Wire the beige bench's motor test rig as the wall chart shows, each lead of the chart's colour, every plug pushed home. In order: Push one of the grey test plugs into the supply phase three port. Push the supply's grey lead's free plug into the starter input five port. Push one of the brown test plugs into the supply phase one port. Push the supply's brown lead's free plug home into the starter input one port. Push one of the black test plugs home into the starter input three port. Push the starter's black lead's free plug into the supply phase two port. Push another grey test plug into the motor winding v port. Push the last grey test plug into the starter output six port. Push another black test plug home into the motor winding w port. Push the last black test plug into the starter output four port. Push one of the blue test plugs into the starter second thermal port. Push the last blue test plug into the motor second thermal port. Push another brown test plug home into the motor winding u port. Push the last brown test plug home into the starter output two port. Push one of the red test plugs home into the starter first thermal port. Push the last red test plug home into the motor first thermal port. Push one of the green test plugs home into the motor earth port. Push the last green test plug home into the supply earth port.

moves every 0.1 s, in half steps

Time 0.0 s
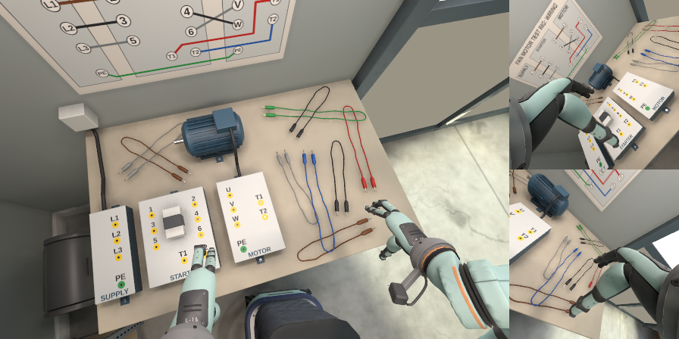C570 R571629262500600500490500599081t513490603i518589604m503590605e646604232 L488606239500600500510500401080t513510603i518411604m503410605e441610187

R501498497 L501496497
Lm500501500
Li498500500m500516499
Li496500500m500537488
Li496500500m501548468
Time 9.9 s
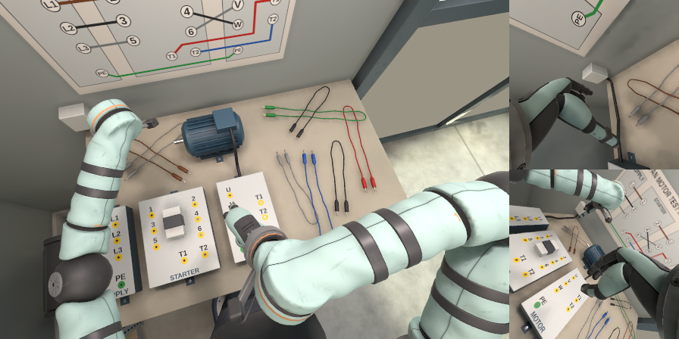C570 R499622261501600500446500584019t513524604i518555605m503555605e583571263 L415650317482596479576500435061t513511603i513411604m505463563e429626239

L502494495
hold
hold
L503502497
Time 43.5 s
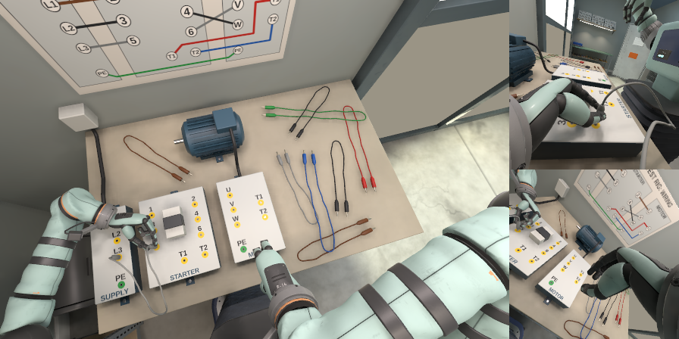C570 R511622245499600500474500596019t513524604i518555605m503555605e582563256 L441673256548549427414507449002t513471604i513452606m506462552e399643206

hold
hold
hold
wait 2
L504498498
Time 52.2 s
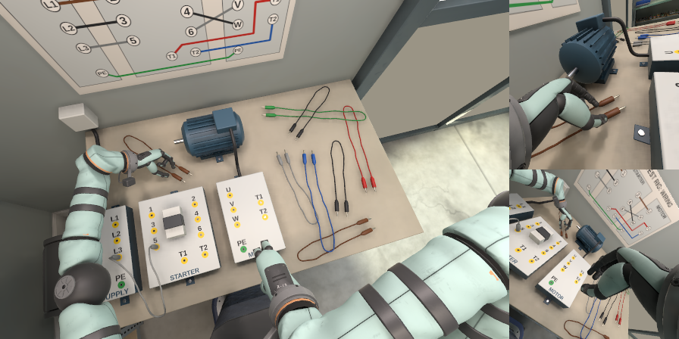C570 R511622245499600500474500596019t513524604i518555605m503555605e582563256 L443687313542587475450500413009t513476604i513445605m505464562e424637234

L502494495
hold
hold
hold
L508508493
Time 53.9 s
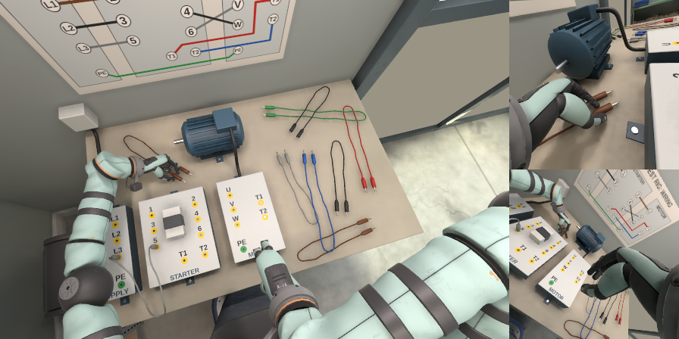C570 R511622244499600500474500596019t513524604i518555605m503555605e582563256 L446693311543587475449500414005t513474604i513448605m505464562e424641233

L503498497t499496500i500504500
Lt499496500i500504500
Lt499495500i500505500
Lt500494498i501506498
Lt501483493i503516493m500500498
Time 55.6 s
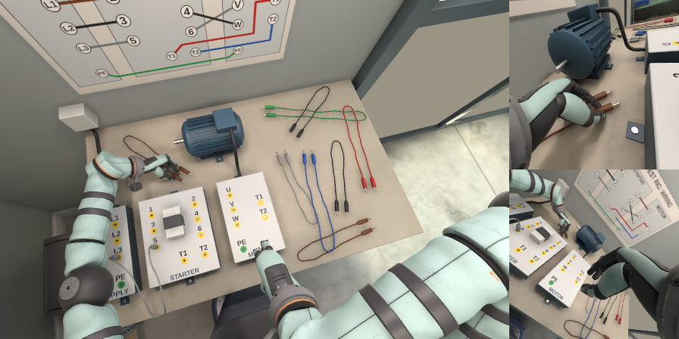C570 R511622244499600500474500596019t513524604i518555605m503555605e582563256 L446693311543587475449500414001t514471604i514452605m506463553e424641233

L503496497t503472487i504527485
L502486495
L502472495t502479491i504521490
L502460495t501487495i502513495
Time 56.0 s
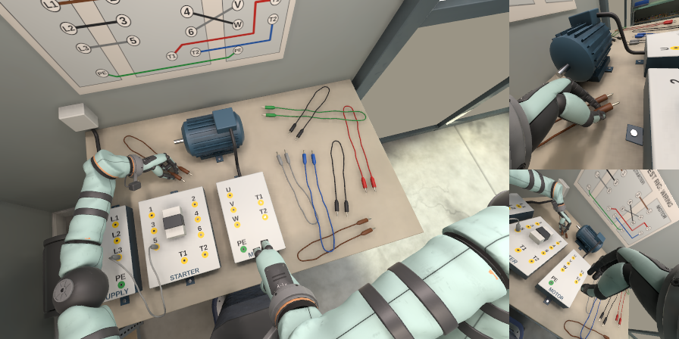C570 R511622245499600500474500596019t513524604i518555605m503555605e582563256 L446690311543587475449500414001t514471604i513452605m506462553e422640232

L502452495503504503500i502512495
L499444492509514511500t501486495i503514495
L499436487513524521500t501487496i502513495
L497432482519530525500t501484494i502516493
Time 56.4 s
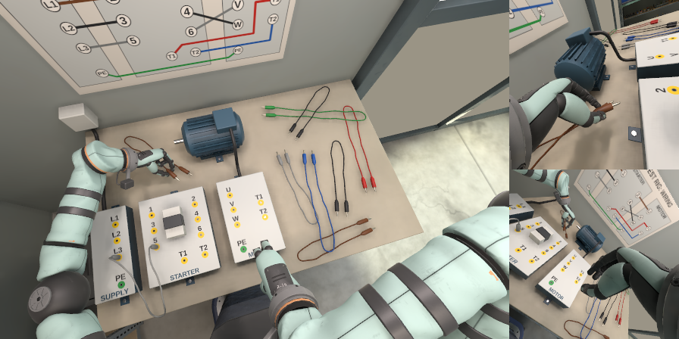C570 R511622245499600500474500596019t513524604i518555605m503555605e582563256 L445678309530593477438500421001t513471604i514451605m506462553e417633230

L494428479524536527500t502482493i503519492
L490428476527538528500t502478491i504521490
L489432472530538527500t503476489i505523488
L485436467533540523500t503473487i505525486
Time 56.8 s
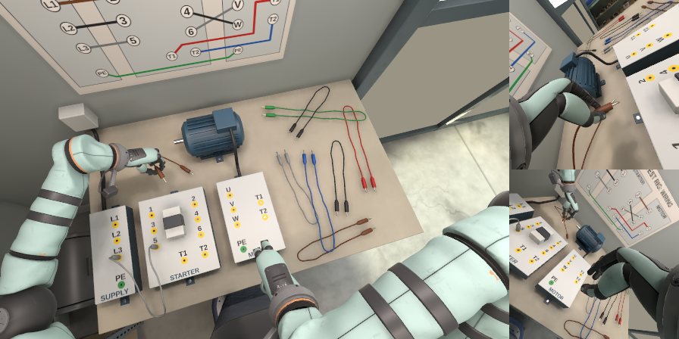C570 R511622245499600500474500596019t513524604i518555605m503555605e582563256 L441663305505600494418500442001t513471604i513452605m506463552e409623225

L481442464532540521500t503472486i505526485
L477452460535540518500t503473487
L472462453537540515500
L466472449538540513500
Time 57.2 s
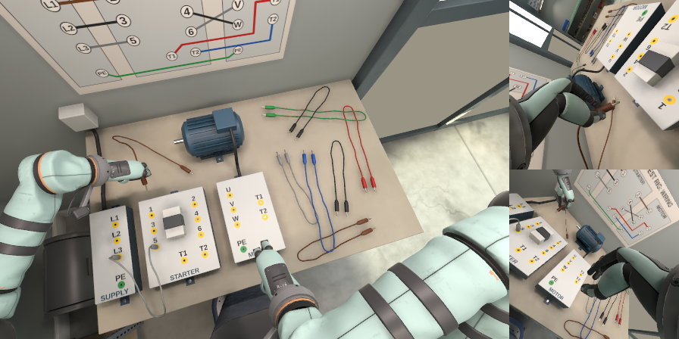C570 R511622245499600500474500596019t513524604i518555605m503555605e582563256 L435654296493597523405500470001t513470604i514452605m506463552e400618213

L463480446539540510500
L460490445540540507500
L459498443540540503500
L458502444539540499500
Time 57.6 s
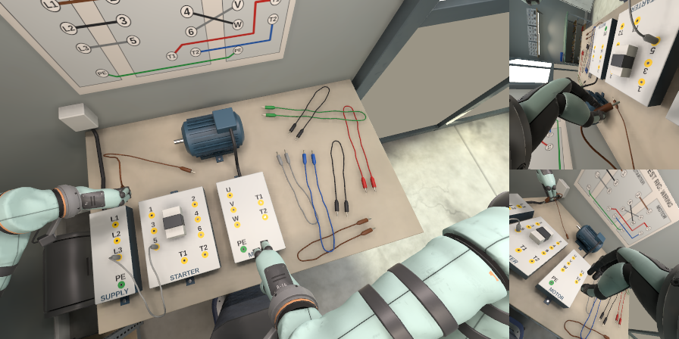C570 R511622244499600500474500596019t513524604i518555605m503555605e582563256 L426652285500585553400500501001t513470604i514452605m506462552e391619196

L456504445540540497500
L455508443541538494500
L455514443540538492500
L457526448537538489500
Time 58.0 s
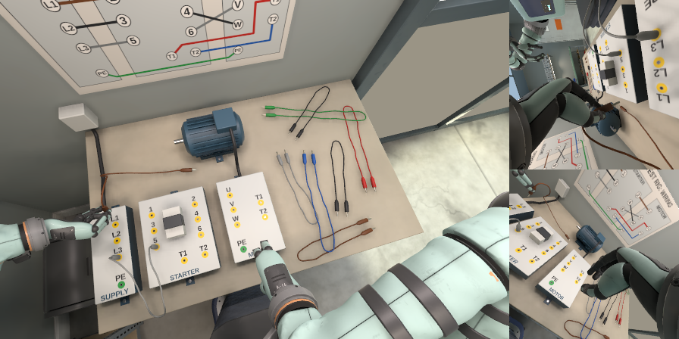C570 R511622244499600500474500596019t513524604i518555605m503555605e582563256 L416654273523565573405500530001t513470604i514452605m506462552e387623180

L462538455534536488500
L475546469528530489500
L488552486520522490500
L498550494511512495500t504476489i504524488
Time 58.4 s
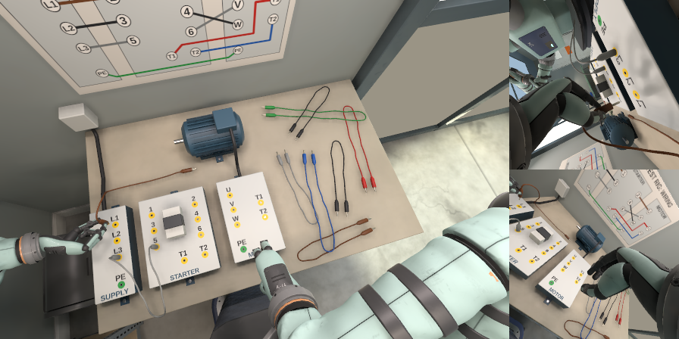C570 R511622245499600500474500596019t513524604i518555605m503555605e582563256 L412665268543548577412501548001t513470604i514452605m506462552e388631177

L502542499t503483494i502517493
L504522498t502488496i501512495
L503504497
hold
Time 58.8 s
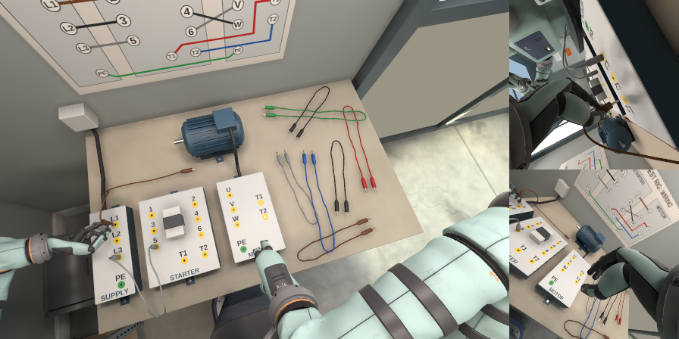C570 R511622244499600500474500596019t513524604i518555605m503555605e582563256 L412669268543547577413500549001t515471604i513451605m506462552e388634177

hold
hold
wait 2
L503496501
hold
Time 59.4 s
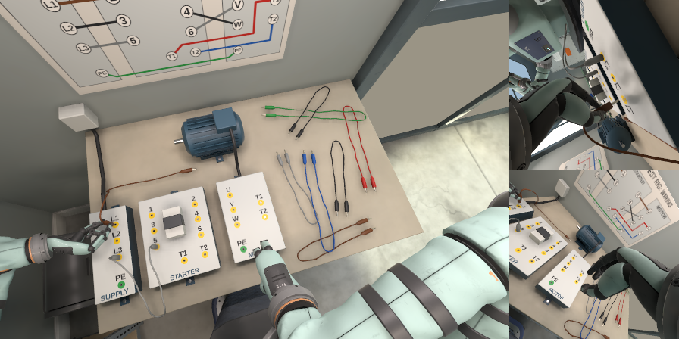C570 R511622244499600500474500596019t513524604i518555605m503555605e582563256 L412669268543547577413500549001t515471604i513451605m506462552e388634178

hold
hold
L504498498501500502500
L506500498504500505500
L507502497507500508500
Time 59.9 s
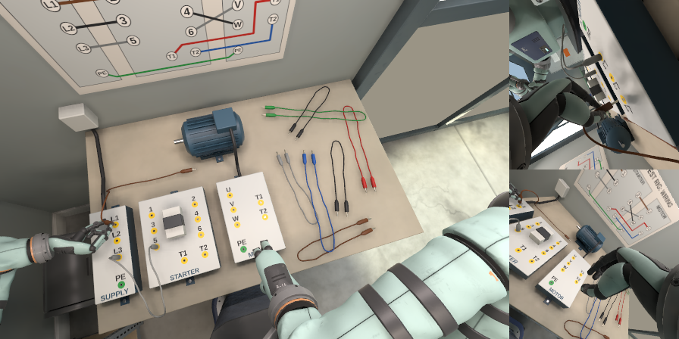C570 R511622245499600500474500596019t513524604i518555605m503555605e582563256 L412670268542547578413497549001t515471604i513451605m506462552e388634177

L507502497507500508500
L506502498505500507500
L500502500
L496502502
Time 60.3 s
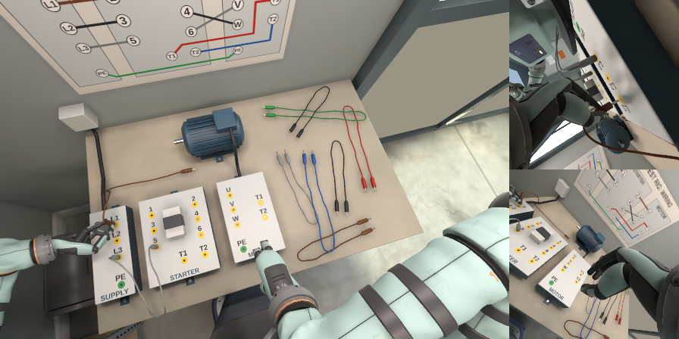C570 R511622244499600500474500596019t513524604i518555605m503555605e582563256 L412671269540546579413492549001t515471604i513451605m506462552e388634176

L496504502
L498504501
L502502499t499487495
L504500498
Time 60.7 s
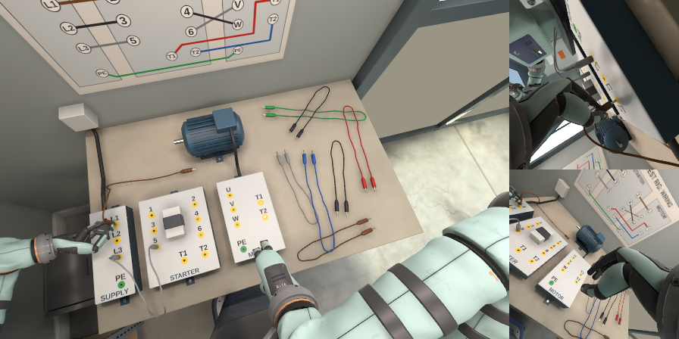C570 R511622244499600500474500596019t513524604i518555605m503555605e582563256 L411673269540546579413492549001t515471604i513451605m506462552e388635177

L503500497
L503502497
hold
hold
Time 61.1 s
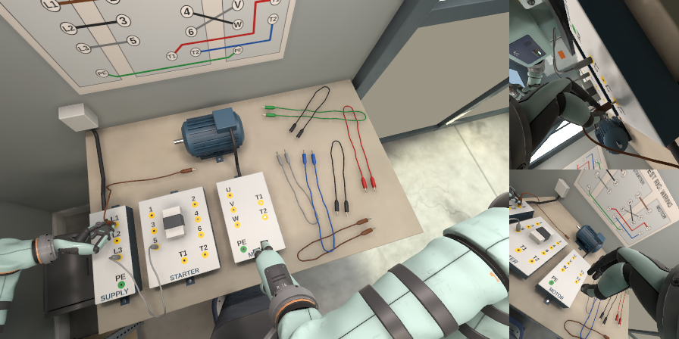C570 R511622244499600500474500596019t513524604i518555605m503555605e582563256 L412673269540546579413492549001t514471604i513451605m506462552e388635177

Lt501485495i503516494
Lt502482493i504519492
Lt502479492i504521490
Lt502477490i505524488
Lt502474488i505526486
Lt503473487i506527485
L502500499t504465480i508534477
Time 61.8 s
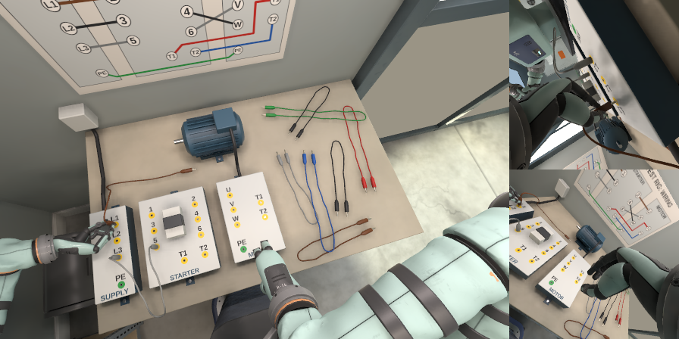C570 R511622244499600500474500596019t513524604i518555605m503555605e582563256 L412673269540546579413492549000t514470604i513452605m506462552e388635177

L502504499t504464478i508536475
L502506499t505463477
L502508499i509536474
L502510499
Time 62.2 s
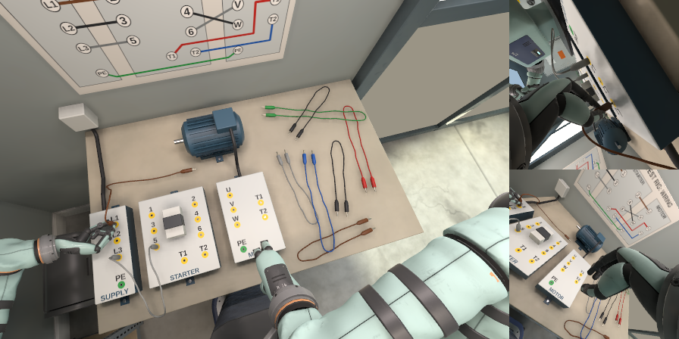C570 R511622244499600500474500596019t513524604i518555605m503555605e582563256 L412675269540546579413492549000t514469604i513451605m506462552e389636177

L502510499
L500512500
L501514502
L501512502
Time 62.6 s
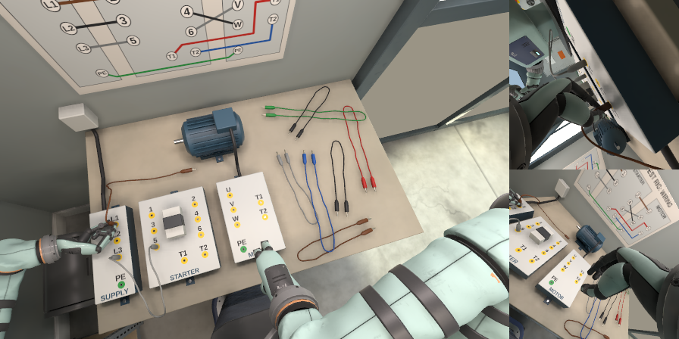C570 R511622244499600500474500596019t513524604i518555605m503555605e582563256 L411676269540545579413492549000t513469604i513451605m506462552e389637178

hold
L503506501
L501502502
L501502502
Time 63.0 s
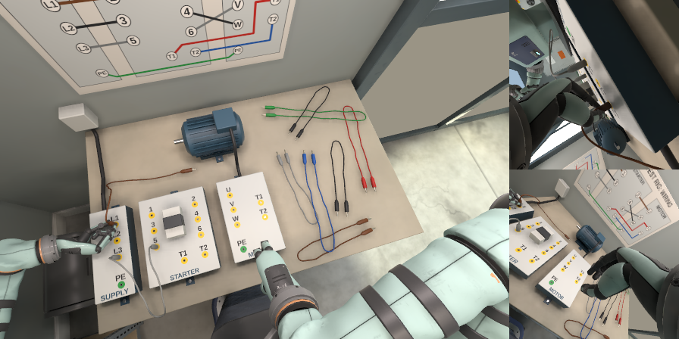C570 R511622244499600500474500596019t513524604i518555605m503555605e582563256 L411676269540546579413492549000t513469604i513451605m506462552e389637178

L503502501
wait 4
L503500501t502480491i504521490
L503498501t499500500i500501500
Lt500501500i500499500
Lt500501500i500499500
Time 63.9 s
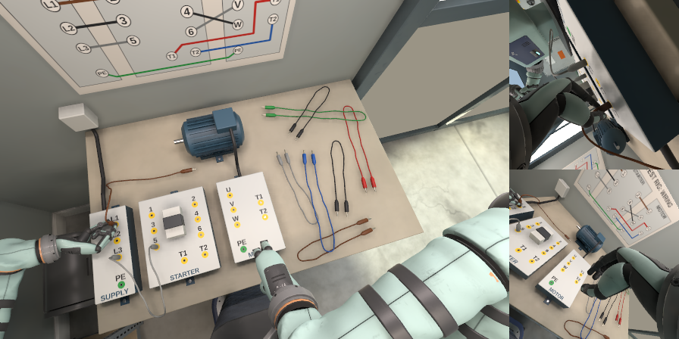C570 R511622244499600500474500596019t513524604i518555605m503555605e582563256 L411676269540546579413492549003t513471604i513449606m506462552e389637178

Lt500502500i500499500
L501494497t500502500i500498500
L497482486t500506500i500496499m500501504
L492466475i500495499m500501503
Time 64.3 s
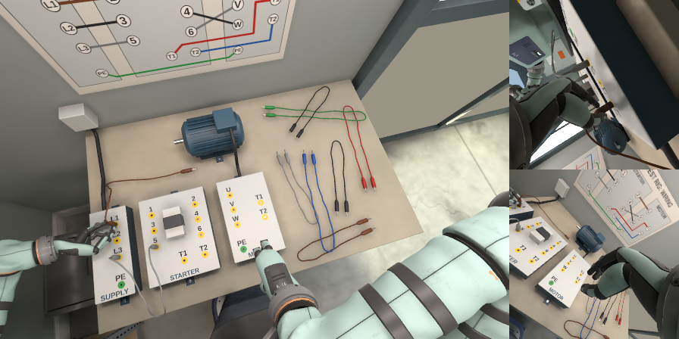C570 R511622245499600500474500596019t513524604i518555605m503555605e582563256 L410674267540546579413492549007t513475604i513446605m506463554e388636177

L490450470t500503501i500497500m500501506
L487436469i500499500m500500504
L490416476m500500505
L498400484i500501500m500500502
